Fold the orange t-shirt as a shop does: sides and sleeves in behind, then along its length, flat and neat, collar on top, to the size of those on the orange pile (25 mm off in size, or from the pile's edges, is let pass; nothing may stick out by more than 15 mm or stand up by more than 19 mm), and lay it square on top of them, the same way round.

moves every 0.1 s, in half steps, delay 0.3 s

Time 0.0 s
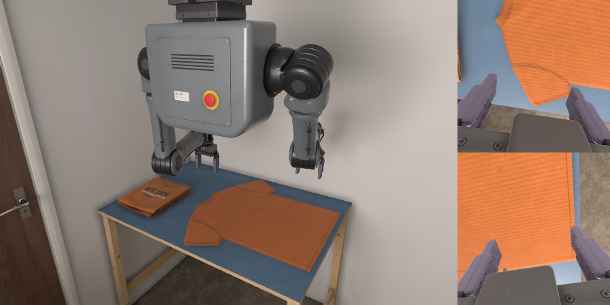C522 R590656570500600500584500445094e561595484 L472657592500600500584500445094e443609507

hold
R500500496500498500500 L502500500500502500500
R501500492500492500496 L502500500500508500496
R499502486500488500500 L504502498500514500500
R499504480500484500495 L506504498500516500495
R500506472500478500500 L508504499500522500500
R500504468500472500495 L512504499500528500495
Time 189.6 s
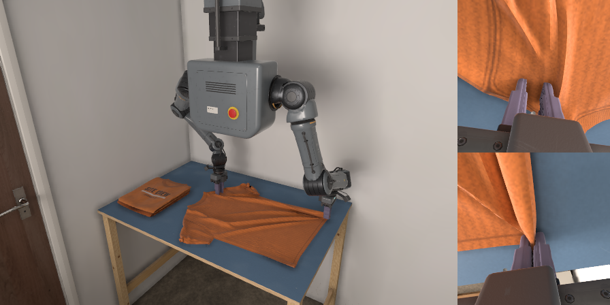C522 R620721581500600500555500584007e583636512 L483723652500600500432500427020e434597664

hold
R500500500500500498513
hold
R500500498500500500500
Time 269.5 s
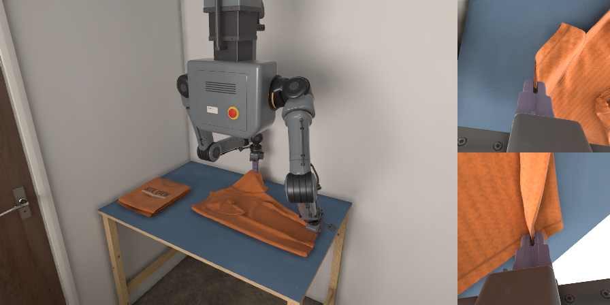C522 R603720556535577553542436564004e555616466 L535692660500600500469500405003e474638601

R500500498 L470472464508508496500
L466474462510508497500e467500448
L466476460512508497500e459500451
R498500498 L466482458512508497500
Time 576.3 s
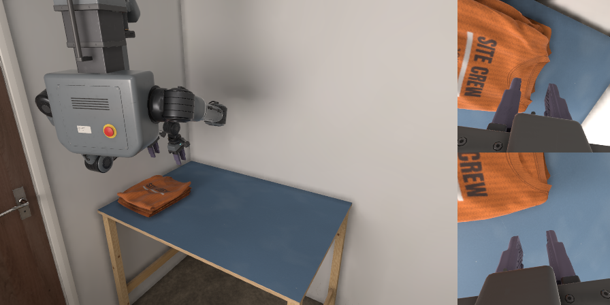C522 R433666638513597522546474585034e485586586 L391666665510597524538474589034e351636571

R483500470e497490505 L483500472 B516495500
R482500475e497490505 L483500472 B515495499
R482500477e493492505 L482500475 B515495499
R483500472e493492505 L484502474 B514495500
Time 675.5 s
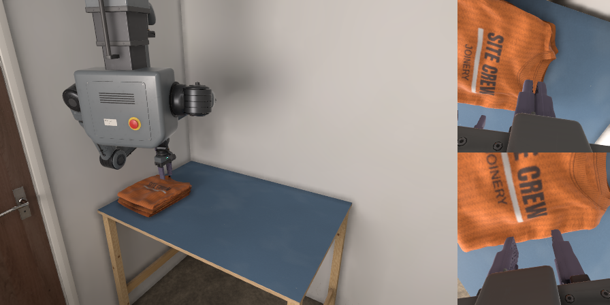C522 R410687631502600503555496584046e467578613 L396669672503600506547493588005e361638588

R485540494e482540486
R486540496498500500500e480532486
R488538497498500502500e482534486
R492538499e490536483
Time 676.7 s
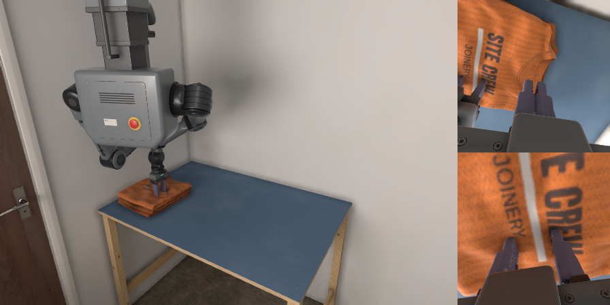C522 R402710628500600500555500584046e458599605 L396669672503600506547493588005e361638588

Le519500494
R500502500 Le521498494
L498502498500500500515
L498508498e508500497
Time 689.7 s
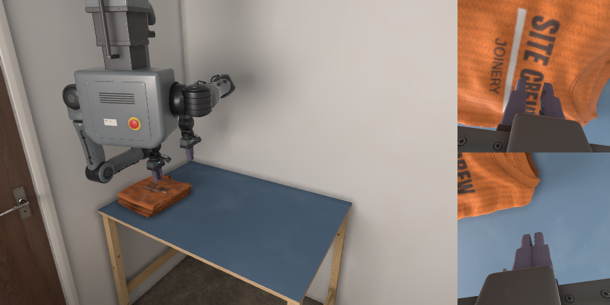C522 R444669652504600506555493583004e493560613 L396695646503600504552495585022e355644564

L498462534504498498540
L498462536502498498533
L500462538502498498500
L499462542504498498500e522492533
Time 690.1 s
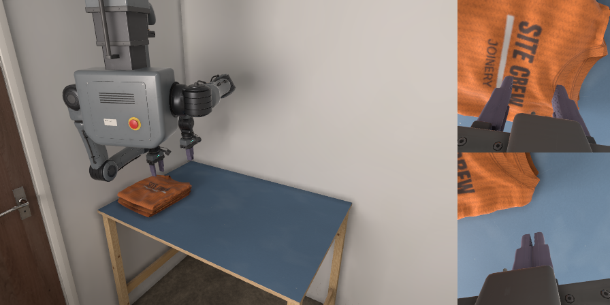C522 R444669652504600506555493583004e493560613 L396687652504600507550492586068e358643568

L497464544504498498500
L498464548502498498500
L498464548502498498500
L499468544504498498500
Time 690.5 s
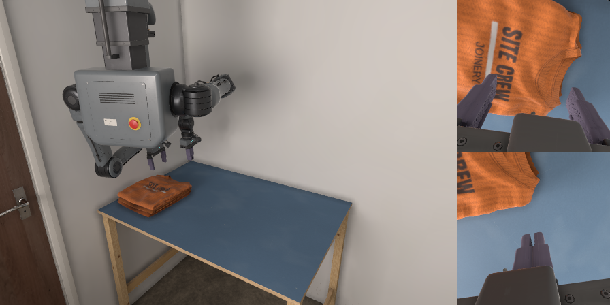C522 R444668652504600506555493583004e493560613 L396678661505599509549490587094e363642575

L498476538
L497482530
L498486520
L501494510502498498500
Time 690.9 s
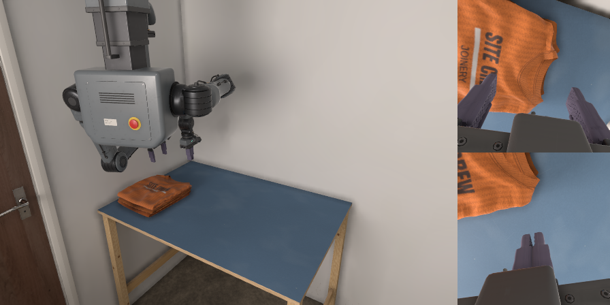C522 R444669652504600506555493583004e493560613 L395671671506599511547487587094e365639583

L500500502
L500500498500500500500
L500500500
R500500500500500500518
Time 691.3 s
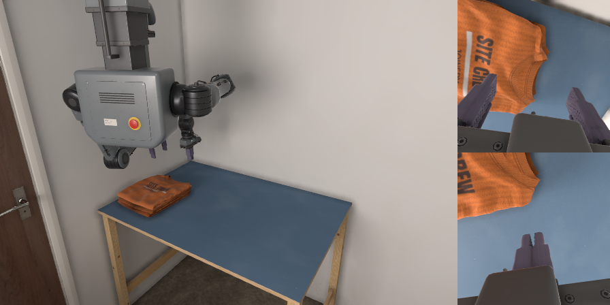C522 R444669652504600506555493583004e493560613 L395669675507599512547486587094e366638585

R493506493
R485514486
R476522479498500502500
R471530474
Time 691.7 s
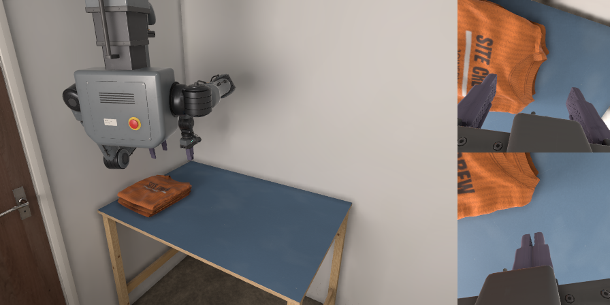C522 R444669652504600506555493583004e492560613 L395669675507599512547486587094e366638586

R465536470
R461542467
R463544472498500502500
R465544476
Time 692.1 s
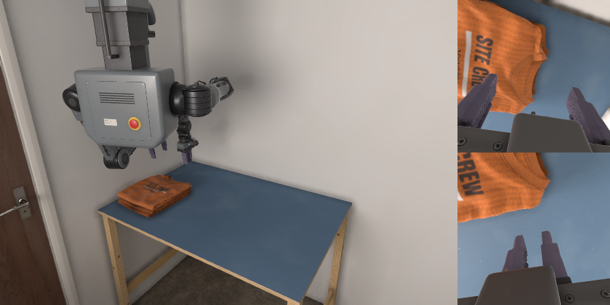C522 R438674647503600505555494583022e489565613 L395669675507599512547486587094e366638586

R468544478498500502500
R470544480
R476542485
R477540489498500502500
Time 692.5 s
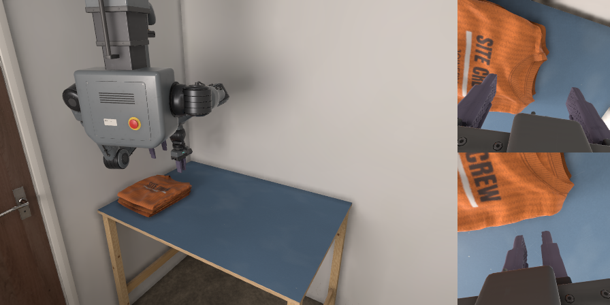C522 R430684640503600503555496584022e483574613 L395669675507599512547486587094e366638586

R479542492
R483542492e474524495
R485540494500500502500e476524495
R486538498e483536490
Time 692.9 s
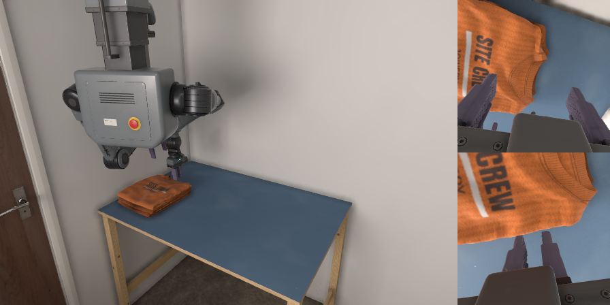C522 R425694637502600502555498584022e477581612 L395669675507599512547486587094e366638586

R490538497498500502500e487544486
R492538497e487538486
R496534500e489530489
R498526502e493526489
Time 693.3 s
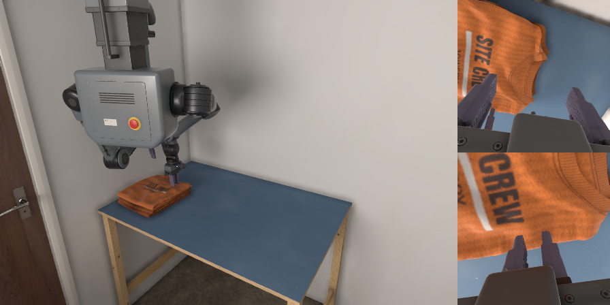C522 R421703636501600501555499584022e473588610 L395669675507599512547486587094e366638586

R500520502e495522491
R500514500498500502500e499516492
Re500510496
R500502500500500500500
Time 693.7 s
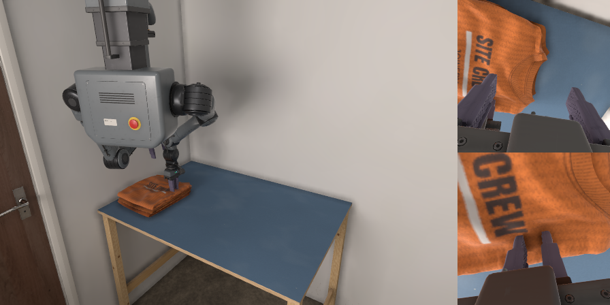C522 R420710636500600500555500584022e471594608 L395669675507599512547486587094e366638586

hold
hold
R500490500
R500478500
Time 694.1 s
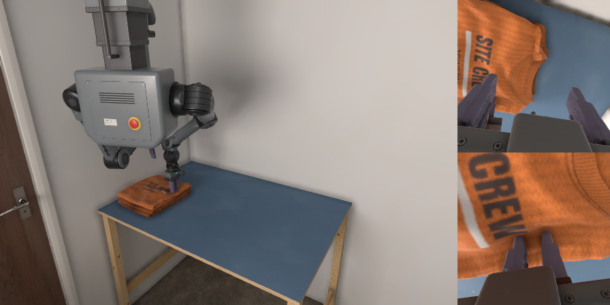C522 R420711636500600499555501584022e471596607 L395669675507599512547486587094e366638586

R500470500
R498466500
R489468495
R473474487
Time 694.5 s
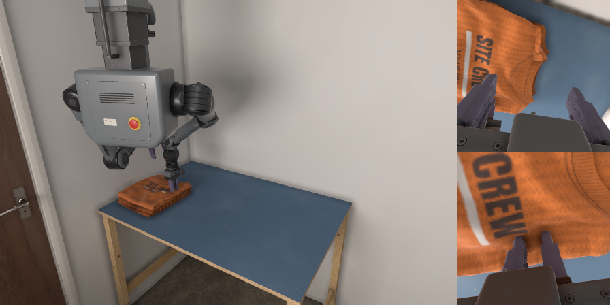C522 R420707636500600500555501584022e473593608 L395669675507599512547486587094e366638586

R454482477
R439490469
R434500464
R435508466e449510492
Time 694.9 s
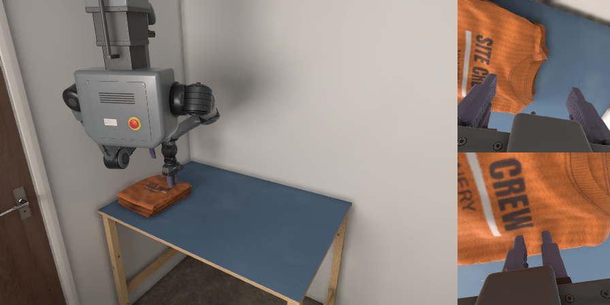C522 R416701634500600500555500584022e472591609 L395669675507599512547486587094e366638586

R451516474e453510491
R466522484
R483528492
R494532495
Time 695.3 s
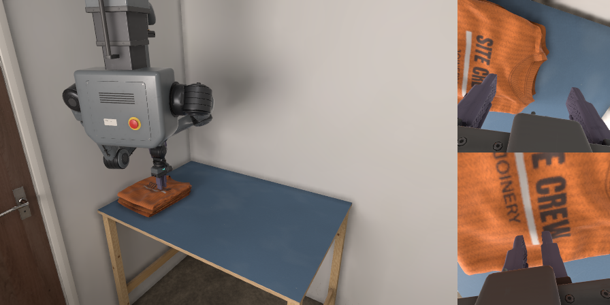C522 R402702627500600500555501584022e461594608 L395669675507599512547486587094e366638586

R502530500e498528486
R502522500e499526488
R502514500e499514492
R500508500
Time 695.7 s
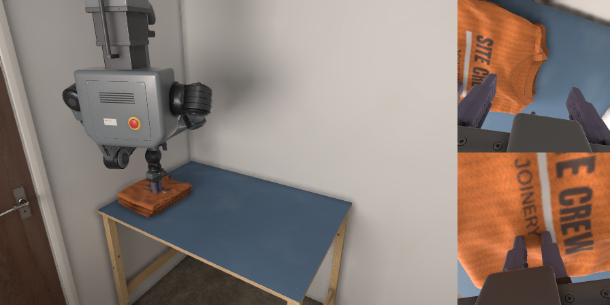C522 R399708625500600500555501584022e457599605 L395669675507599512547486587094e366638586

R500506500
hold
hold
R500500498
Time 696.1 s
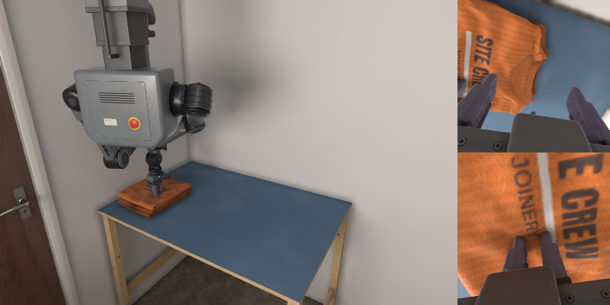C522 R399711625500600500555501584022e457600603 L395669675507599512547486587094e366638586

R500490498
R500478500
R502470500
R502468498
R505470491
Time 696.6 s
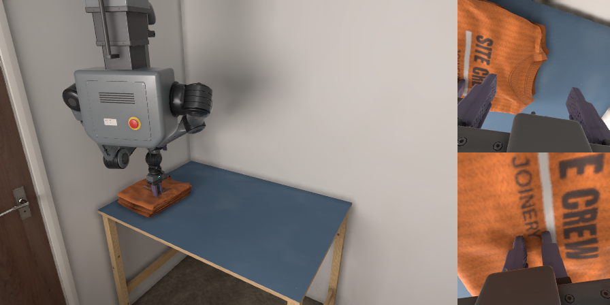C522 R399709625500600500555500584022e458599604 L395669675507599512547486587094e366638586

R508474479
R518482466
R523490454
R526500449
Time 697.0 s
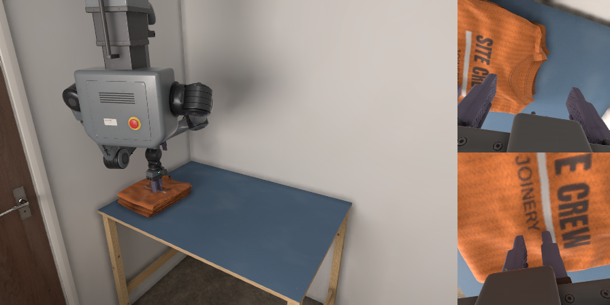C522 R400702624500600500555500584022e463597606 L395669675507599512547486587094e366638586

R526508449
R521516460e521508496
R513522473
R507530489
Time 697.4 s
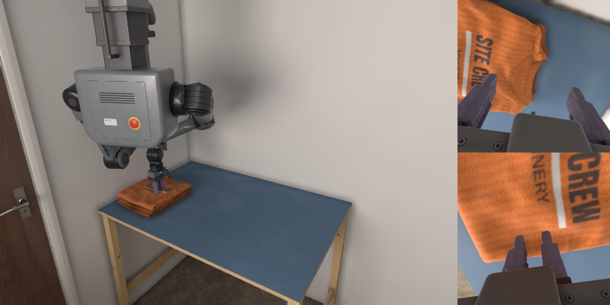C522 R405701614500600500555500584022e471598606 L395669675507599512547486587094e366638586

R502534496
R500528498
R498520500
R500514500
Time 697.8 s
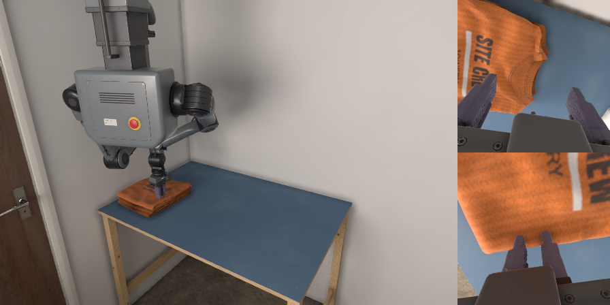C522 R408706609500600500555500584022e472601604 L395669675507599512547486587094e366638586

R500510500
hold
hold
hold
